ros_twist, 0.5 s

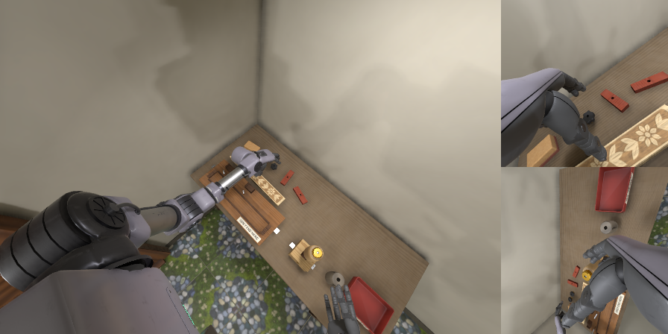R 356 -171 1130, 60 80 -8, 33 -34 -88, 96, tips 15 -12 123, 26 105 124, 5 106 125, -16 106 122, -40 102 103. L 553 321 919, 12 -15 -98, -99 9 -13, 96, tips 15 12 123, 26 -105 124, 5 -106 125, -11 -40 66, -27 -38 60. Base. Head 50 63. Camera 201 48 1780, 29 35 -89, 77 -64 0

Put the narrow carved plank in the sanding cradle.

right_twist: {linear: {x: 0.000, y: 0.000, z: 0.000}, angular: {x: 0.00, y: 0.00, z: 0.00}}
right_gripper: {position: 0.096}
right_thumb: {thumb_x: 0.000, thumb_y: 0.000, thumb_z: 0.000}
right_index: {index_x: 0.000, index_y: 0.000, index_z: 0.000}
right_middle: {middle_x: 0.000, middle_y: 0.000, middle_z: 0.000}
right_ring: {ring_x: 0.000, ring_y: 0.000, ring_z: 0.000}
right_little: {little_x: 0.000, little_y: 0.000, little_z: 0.000}
left_twist: {linear: {x: -0.077, y: 0.112, z: 0.033}, angular: {x: 0.24, y: 0.21, z: 0.22}}
left_gripper: {position: 0.096}
left_thumb: {thumb_x: 0.000, thumb_y: 0.000, thumb_z: 0.000}
left_index: {index_x: 0.000, index_y: 0.000, index_z: 0.000}
left_middle: {middle_x: 0.000, middle_y: 0.000, middle_z: 0.000}
left_ring: {ring_x: 0.000, ring_y: 0.000, ring_z: 0.000}
left_little: {little_x: 0.000, little_y: 0.000, little_z: 0.000}
cmd_vel: {linear: {x: 0.000, y: 0.000}, angular: {z: 0.000}}
head: {pan: 0.00, tilt: 0.00}
